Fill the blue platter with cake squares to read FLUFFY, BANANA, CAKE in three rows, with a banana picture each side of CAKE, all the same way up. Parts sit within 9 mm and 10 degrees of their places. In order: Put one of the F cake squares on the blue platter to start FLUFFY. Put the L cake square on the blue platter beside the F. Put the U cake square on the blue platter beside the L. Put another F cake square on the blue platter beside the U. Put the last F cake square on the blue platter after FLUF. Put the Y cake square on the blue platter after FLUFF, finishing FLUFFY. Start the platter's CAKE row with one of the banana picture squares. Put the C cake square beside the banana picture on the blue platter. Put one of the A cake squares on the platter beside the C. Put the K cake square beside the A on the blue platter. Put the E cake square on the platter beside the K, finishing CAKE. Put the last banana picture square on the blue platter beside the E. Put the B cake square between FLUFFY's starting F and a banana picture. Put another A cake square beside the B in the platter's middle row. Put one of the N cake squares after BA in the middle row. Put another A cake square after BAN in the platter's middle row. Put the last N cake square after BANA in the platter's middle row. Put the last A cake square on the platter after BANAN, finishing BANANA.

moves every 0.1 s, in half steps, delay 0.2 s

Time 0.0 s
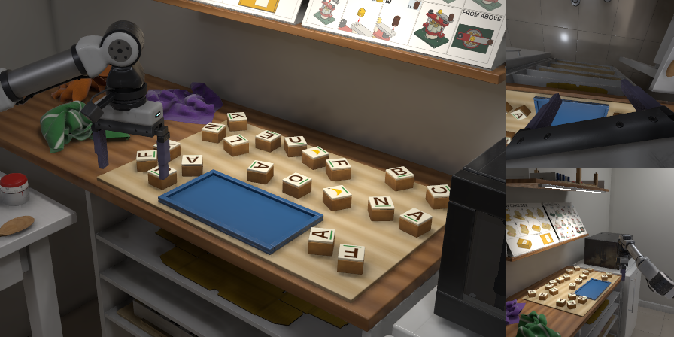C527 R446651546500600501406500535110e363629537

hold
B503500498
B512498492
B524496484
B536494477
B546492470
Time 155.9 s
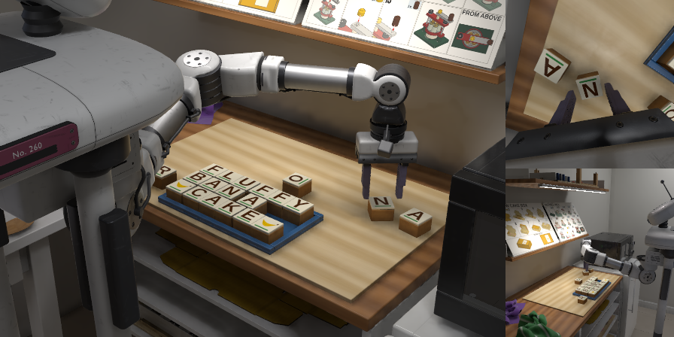C527 R563680575501600501400501498054e473624591

R500534500
R500522500
R500510500500500500496
hold
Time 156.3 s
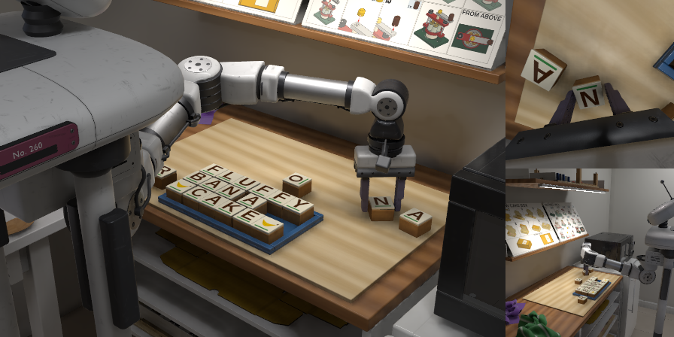C527 R562687575501600501400501498051e473628592

R500500500500500500497
hold
R500500500500500500497
hold
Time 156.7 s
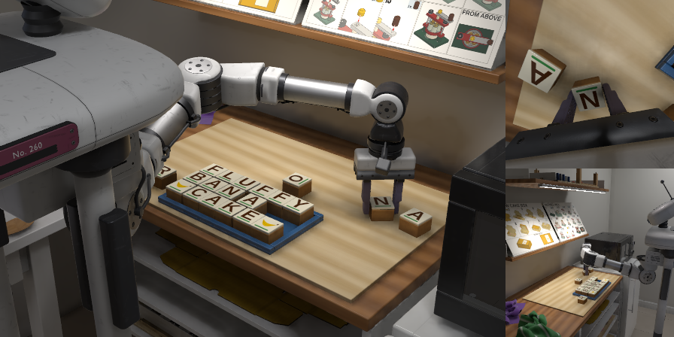C527 R562688575501600501400501498047e473628592

R500500500500500500497
hold
hold
hold
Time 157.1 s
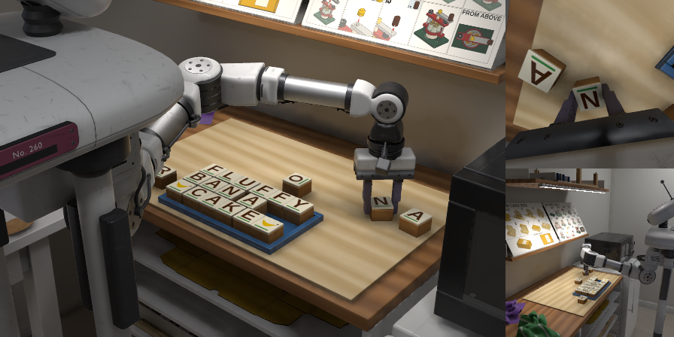C527 R562688575501600501400501498042e473628592

R500500500500500500497
R500500500500500500496
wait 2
R500494500
R500484500
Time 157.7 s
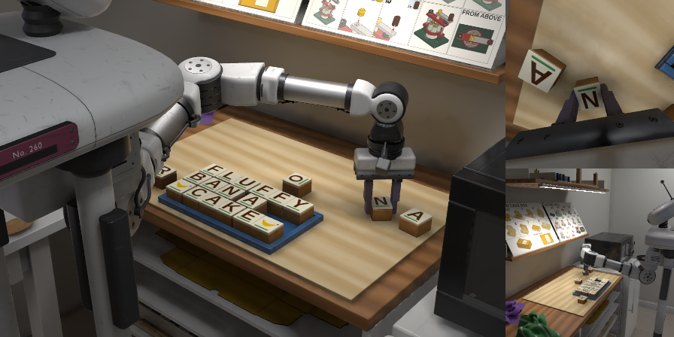C527 R562688575501600501400501498039e473628592

R500468500
R498456501
R487450498500506500500
R475450495500512500500
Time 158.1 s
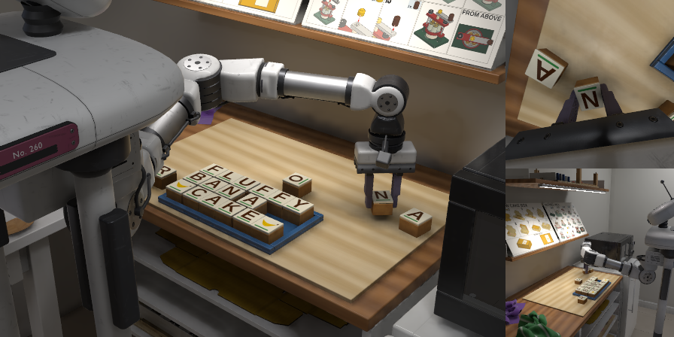C527 R562683575501600501400501498039e473626591

R452458492500518500500
R431468485498526501500
R407480484498536501500
R392488481501542502500
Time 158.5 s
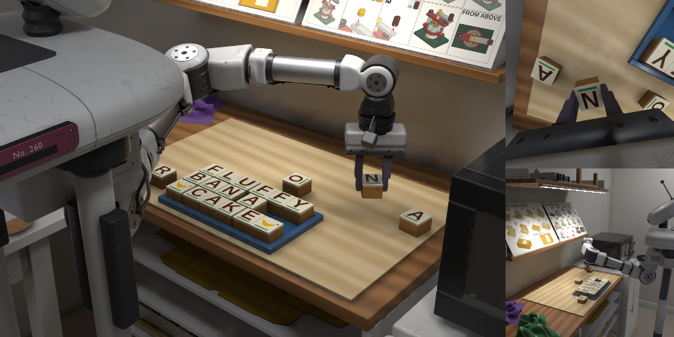C527 R555674573502600501400501508039e468621592

R384494478501544502500
R383498477498546501500
R388500478498544501500
R397502481499540503500
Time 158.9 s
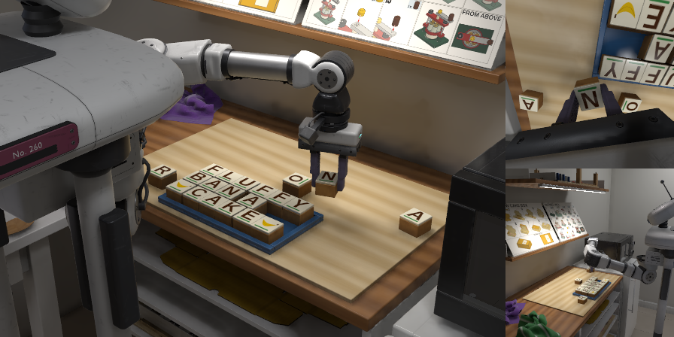C527 R529671568501600502409501542039e442621596

R416502484499532503500
R440504489498524501500
R462506493498516501500
R479504495
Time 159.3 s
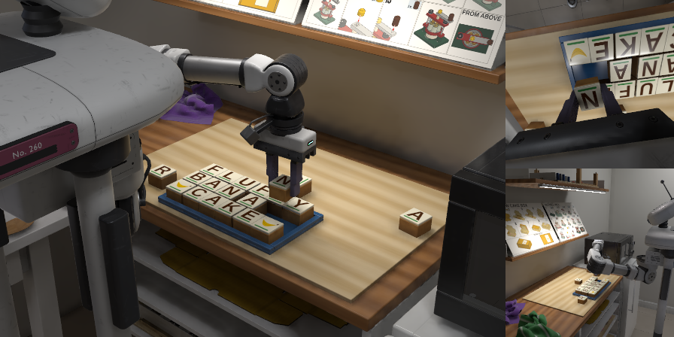C527 R512672565501600501421500561039e429623596

R492502498501504502500
hold
hold
hold
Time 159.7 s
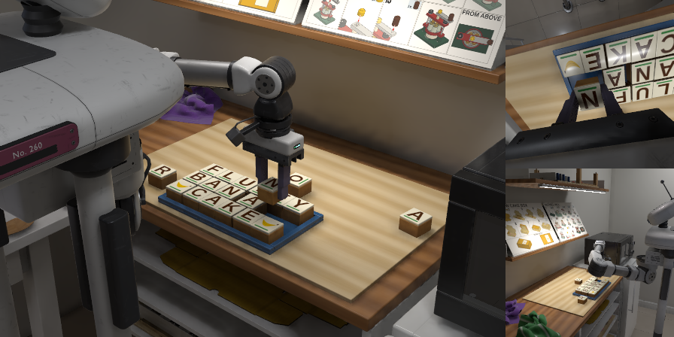C527 R508673565501600501425499566039e424625596

hold
R502516499498500501500
R502532499
R502546499
R500552500e497518504
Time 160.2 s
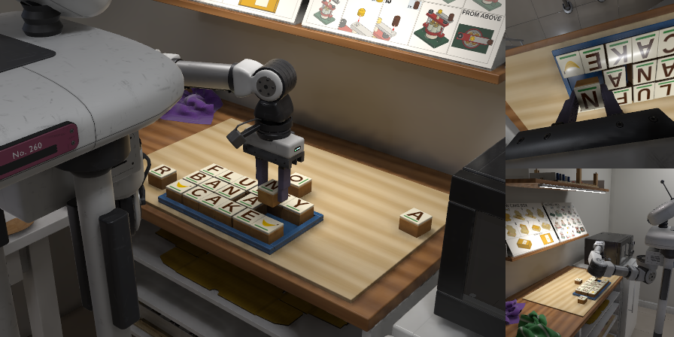C527 R508676565500600501425500566039e424627597

R496546502
R492534506
R490522507
R492512506500500500509
